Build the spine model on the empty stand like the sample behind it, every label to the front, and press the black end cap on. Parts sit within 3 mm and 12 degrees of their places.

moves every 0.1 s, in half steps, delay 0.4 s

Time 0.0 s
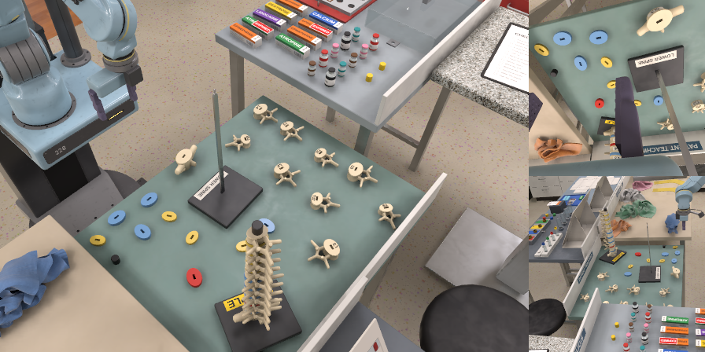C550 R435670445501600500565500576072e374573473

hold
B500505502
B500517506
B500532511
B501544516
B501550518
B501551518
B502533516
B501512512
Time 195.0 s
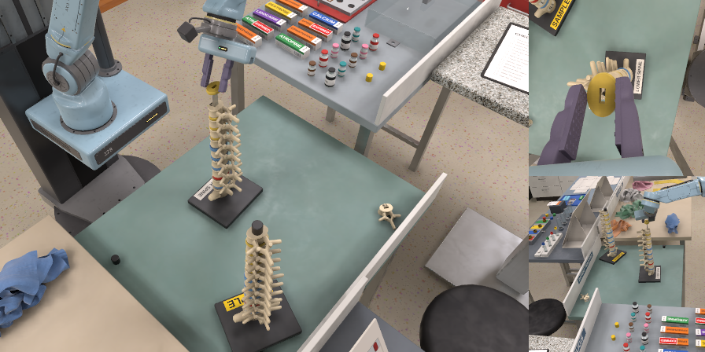C550 R479646430479581445407501538027e416606491

R500510500
R500522500
R500534500
R500536500
R500528500
R500518500500500500513
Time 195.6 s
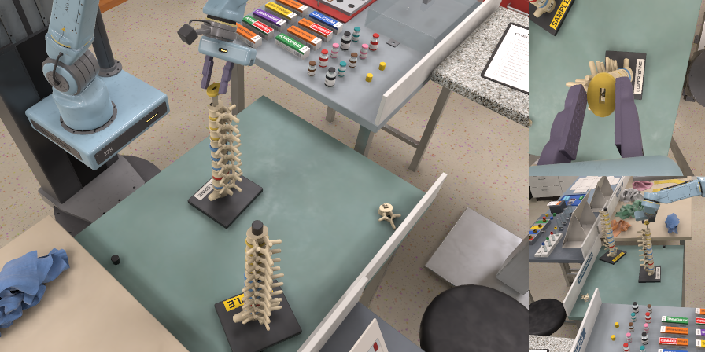C550 R479648430479581445407501538027e416606491

R500510500
R500504500
hold
hold
hold
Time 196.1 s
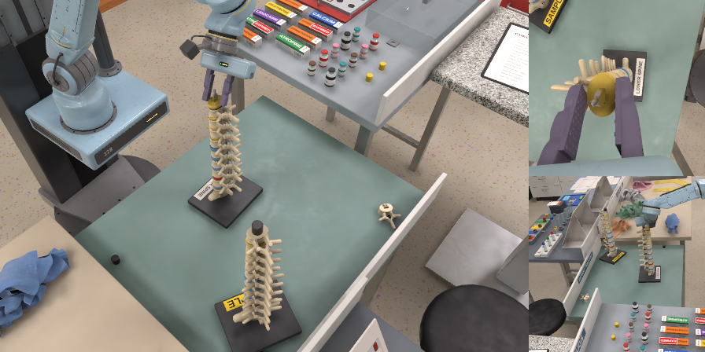C550 R479655430479581445407501538034e416606490

R499494504
R500486513
R503472521
R512462523500496497500
R527458517498488496500
R545456506495478496503
R570460485491468495500
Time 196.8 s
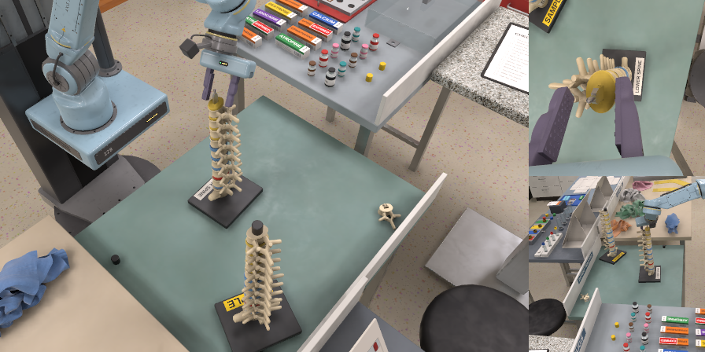C550 R479653431479581445407501538040e415606491

R589466465484460494505
R598476451481454495500
R603486445482452493504
R600496443481452492500
R597504446481450492505
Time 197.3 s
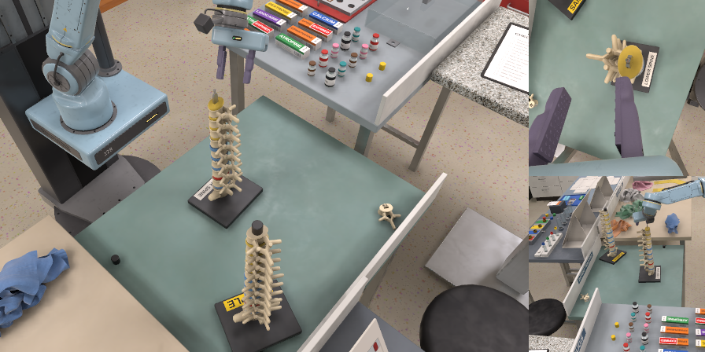C550 R491642432493578438402506519045e420608491

R591510451482450493500
R588516454482450493504
R584524458482450493500
R582534461482450493506
R581546466480450493500
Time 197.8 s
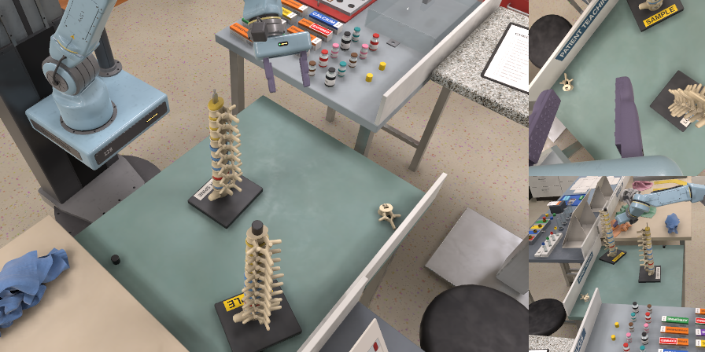C550 R518640418527566430404511474057e429615482

R578558472480454493503
R576572477480462493500
R572584482480470493500
R567592488481482495500
R556590492484494494500
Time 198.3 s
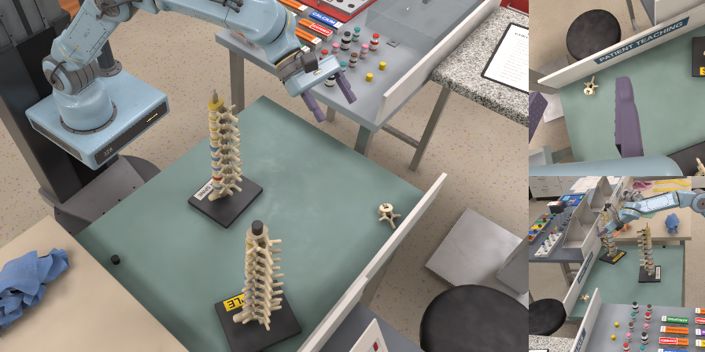C550 R540648407560552439426506433068e435625468

R547586497487502494500
R540580499488508495500
R538582501490514497500
R541590503490520497500e572592547
R543596505490522497500e565606531
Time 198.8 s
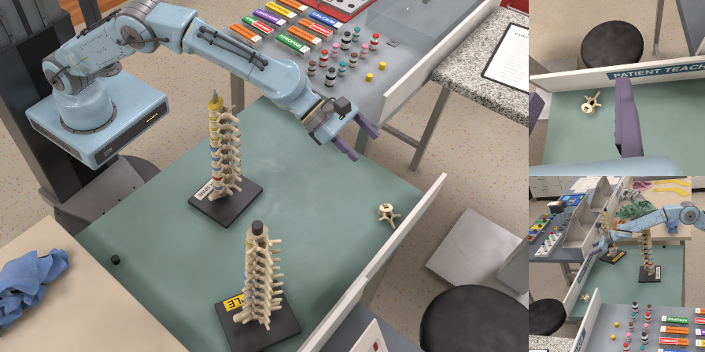C550 R558671403572539443439497421069e451640469

R541600503488522498500
R542598506489516501500
R539594509490510502500
R536586509493500505500
R538582511494488508500
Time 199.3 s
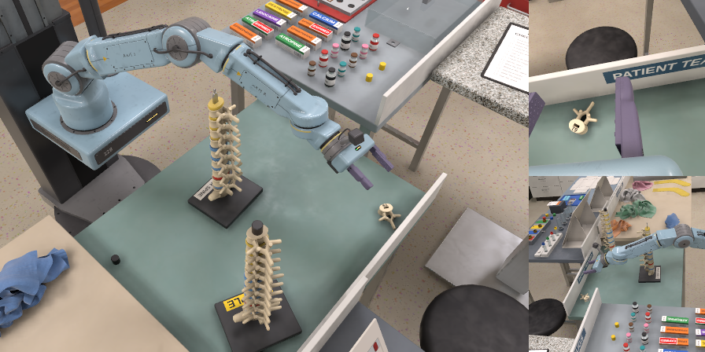C550 R569695404564531429428492431069e469665479

R529558506494480508500
R522538505495478509500
R513518506498482506500
R507512504497488503500
R504504501499494502500
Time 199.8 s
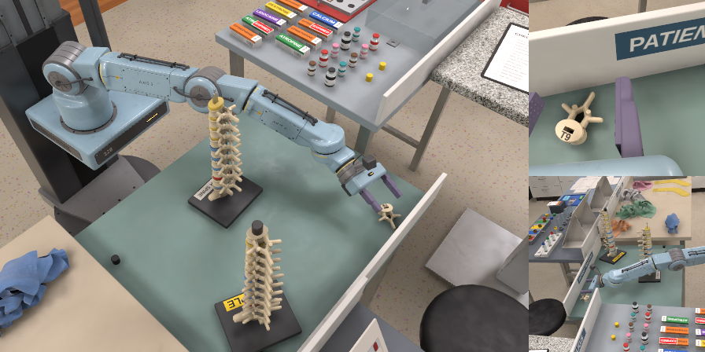C550 R580719407562528427428483433069e473695474

hold
hold
hold
R502506501
R500514503
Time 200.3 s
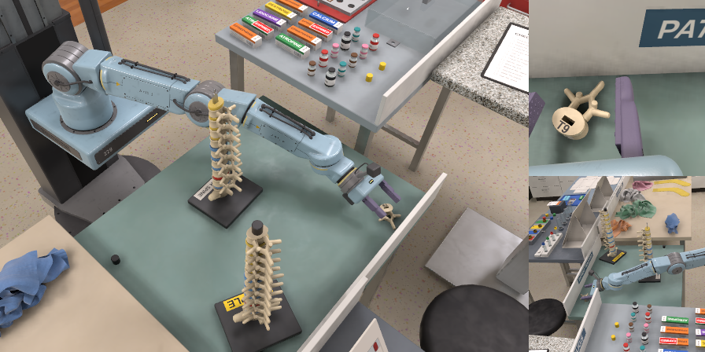C550 R582723407569529434437479425069e472698471

R500522500
R500522500
R498522499
R498512499
R497508497500502500500
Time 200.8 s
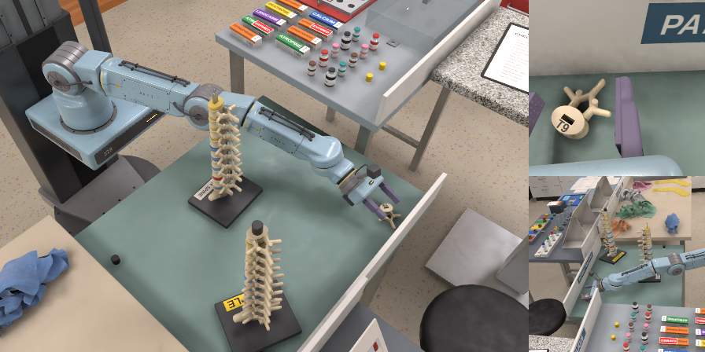C550 R582725408569529434437479425069e472701471

R492504494502504501500
R486498488502506501500
R480498483500508503500
R477500481500510503500
R475498480500510503500
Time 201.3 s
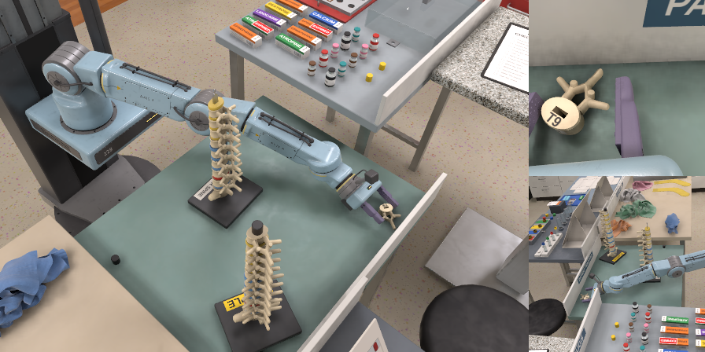C550 R582729407568530433436479426069e472703471

R475498480500510503500
R475500477503510503500
R471498473503512503500
R463498466502514504500
R460500464501514506500
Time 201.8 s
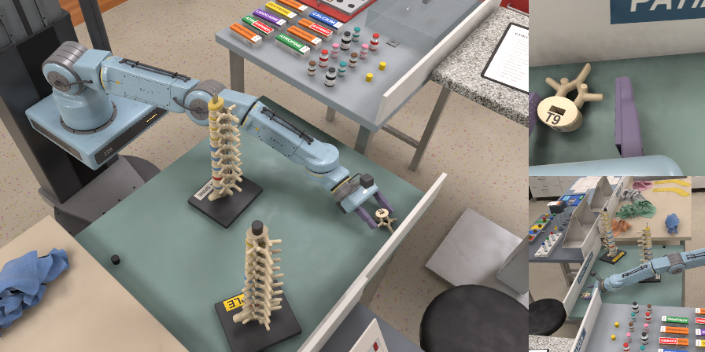C550 R576729402562531428431478431069e472695473

R459500458502512504500
R458500457502512504500
R459498458500512503500
R459498458500512503500
R461500460503510503500
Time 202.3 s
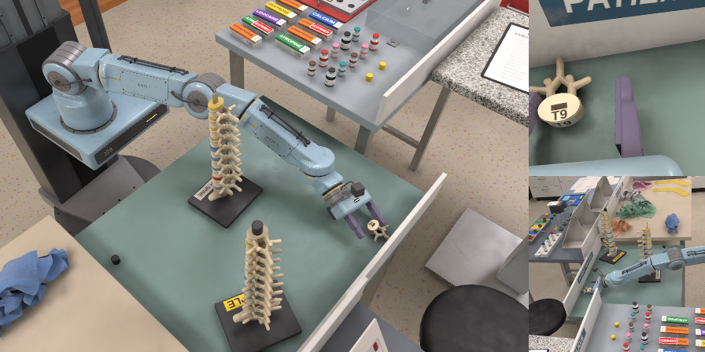C550 R567728394552535422424476439069e471689471

R469496466502506501500
R478490476500504500500
R489478488
R495466496
R500468500
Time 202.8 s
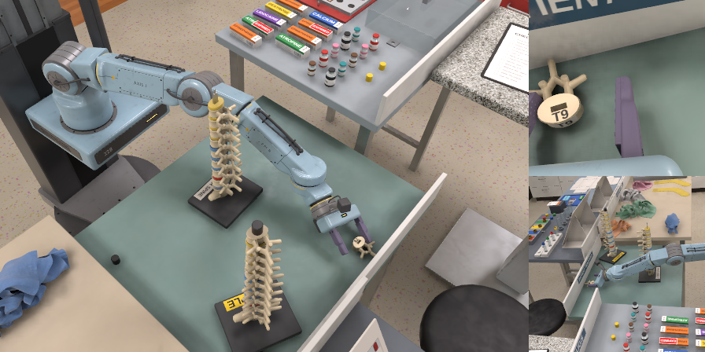C550 R556728382543537418419475446069e469684467

R500478500
R500490500
hold
hold
R499504510504502498500
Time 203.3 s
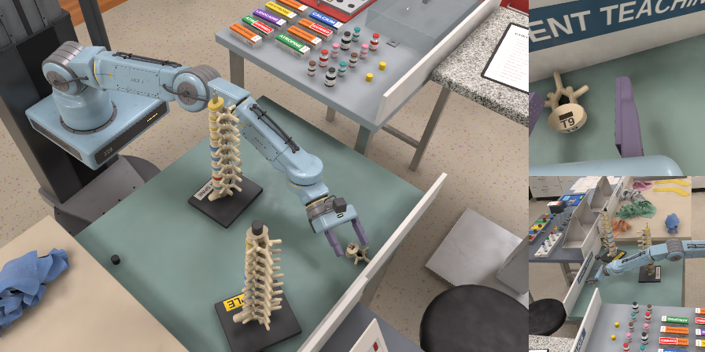C550 R554722380542537417419475447069e468679467

R501508521507506495477
R501512540513510487500
R501516552520512483476
R502512557518512481500
R505512551514512483500
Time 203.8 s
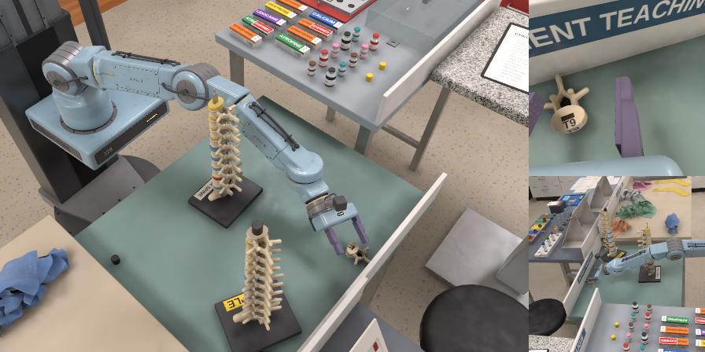C550 R554721382542538417418477448069e469678468

R507516532510508488500
R508520515506506492500
R507520501504504495500
R505514497
R502506494
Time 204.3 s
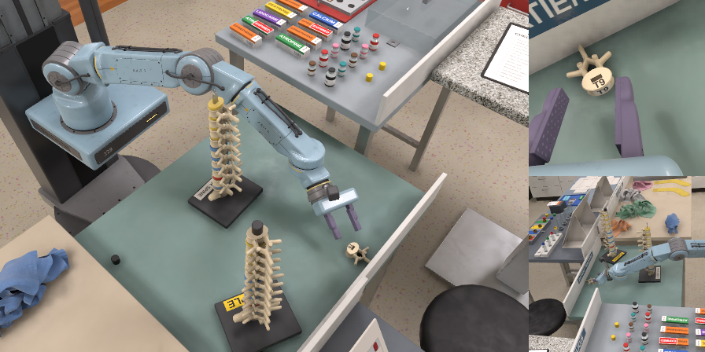C550 R555725395540544419411497455045e471674477

hold
hold
hold
R504502495500502500500
R506506490500506500500
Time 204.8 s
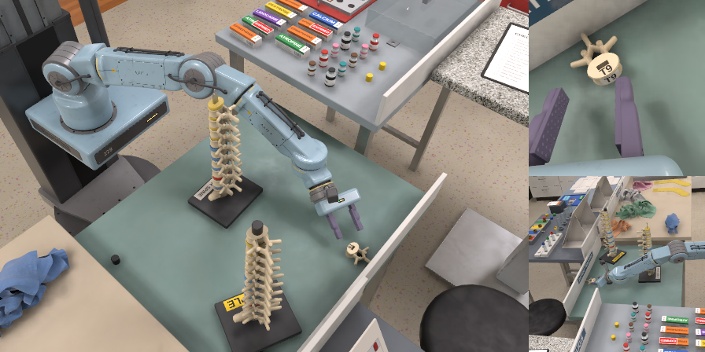C550 R556729395539544419410501457045e471677476

R507512485500508500500
R508512484500508500500
R507518482
R505522481
R506516487
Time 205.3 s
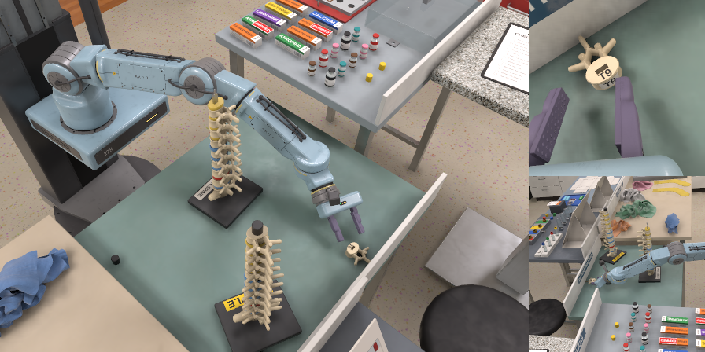C550 R557730393536544418408501460045e471682473

R504510493
R501504498
hold
hold
R500500500500500500460
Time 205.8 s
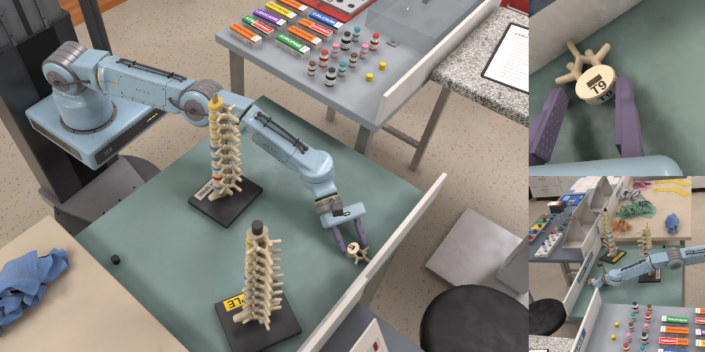C550 R559734389535545417408501462045e470693468

R500500500500500500460
R500500500500500500460
R500500500500500500466
hold
hold
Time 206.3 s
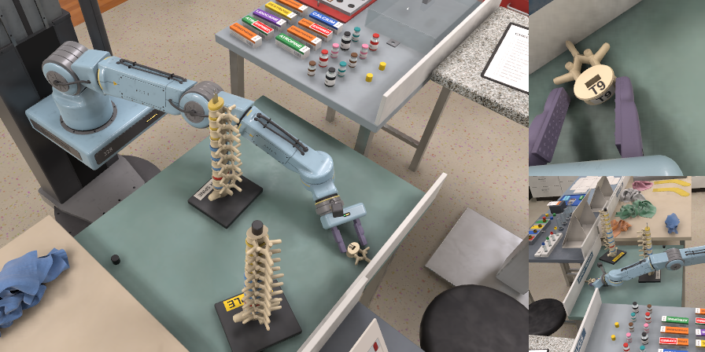C550 R559734389535544417408501462034e470694468

R500498500
R500488500
R497472503
R491448511497498500500
R485424518496496502500
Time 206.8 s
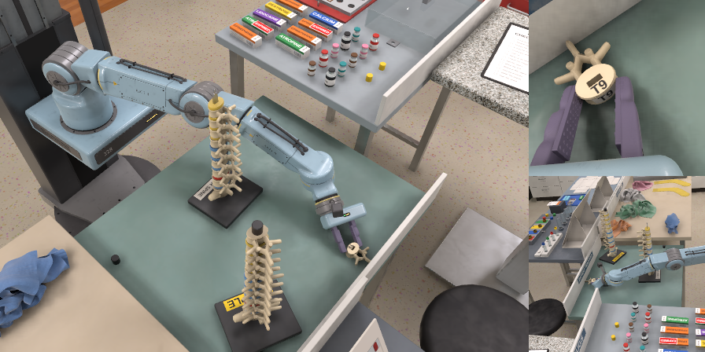C550 R559734389535544417408501462031e470694468

R475408526497496500500
R468404528497496500500
R463400532494496501500
R463402532496496499500
R462404533497496500500
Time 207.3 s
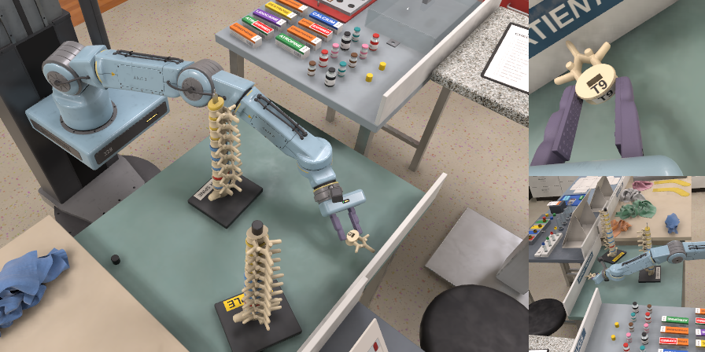C550 R556719392536543417409500460031e470673474

R459404534497496500500
R459406534497498500500
R456406531497498500500
R453408531497496500500
R450410531497494500500
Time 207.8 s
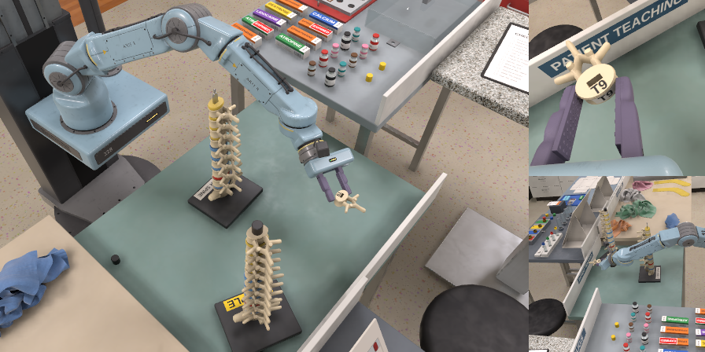C550 R545692402540540418410498455031e461646488

R446414530500496500500
R442418529501496498500
R435420524503494500500
R430424522502494501500
R419430519504494501500
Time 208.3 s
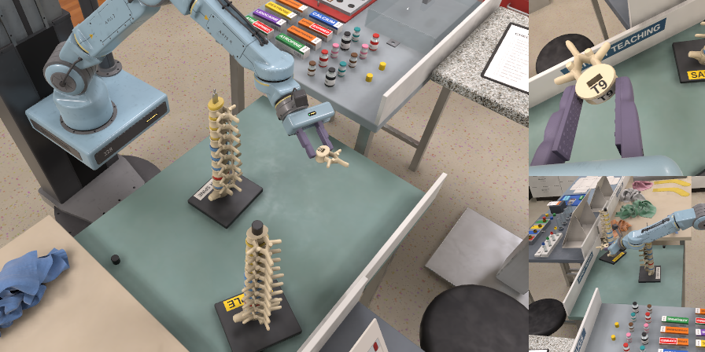C550 R532667410544538418412497452031e445624496

R418440517507492501500
R408450514507490501500
R403462513507490501500
R406478513506490502500
R412488512504492501500
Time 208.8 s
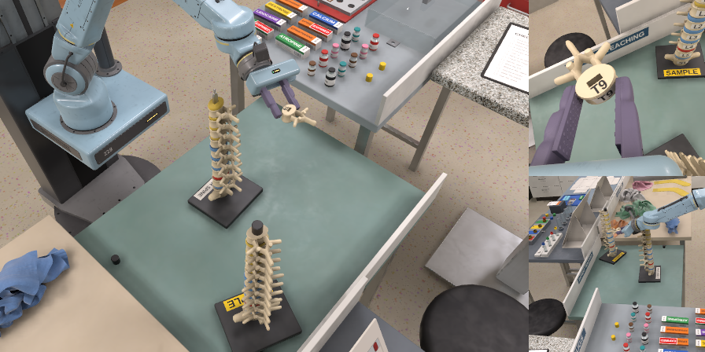C550 R511647417549540423416499446031e420607499

R430498512504494501500
R448502509502496501500
R466504506
R478500505500498500500
hold
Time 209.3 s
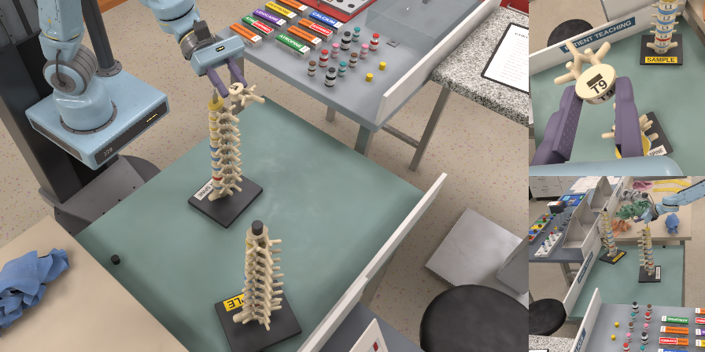C550 R487641420555544429421501439031e394598500

hold
hold
hold
R500496500
R500490500
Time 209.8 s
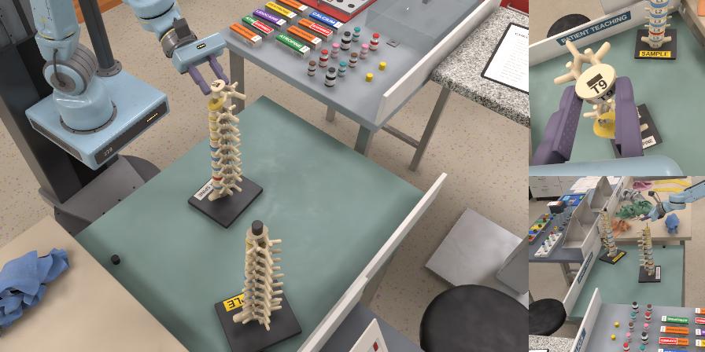C550 R482642421556544430422500438031e388598500

R500482500
R500476500
R500474500
R500478500
R500484500
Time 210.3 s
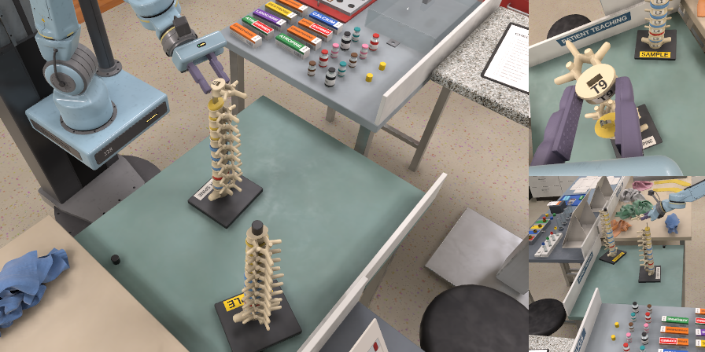C550 R482639421556544430422500438031e388597501

R500488500
hold
hold
R500500500
hold
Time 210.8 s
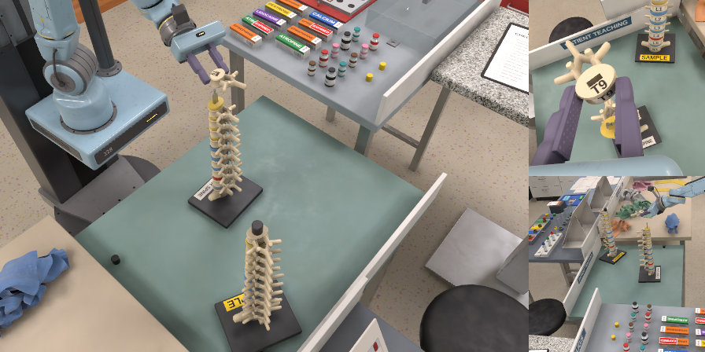C550 R482634421556544430422500438031e386597501

R502500501
R505506509502502501500
R512514520500506503500
R525530539499510504500
R538546555498512506500
R545568558496512505500
R541584550496510502500
R537596544497508500500
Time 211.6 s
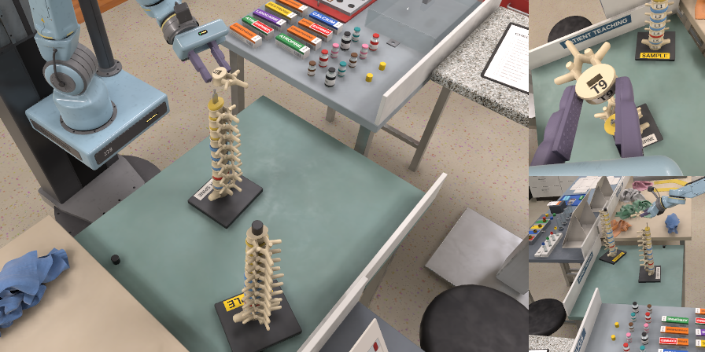C550 R484636424553545428420500440031e389598501

R530602538497508500500
R526608535498508499500
R524608530498508499500
R525608529501508498500
R527606527501508498500
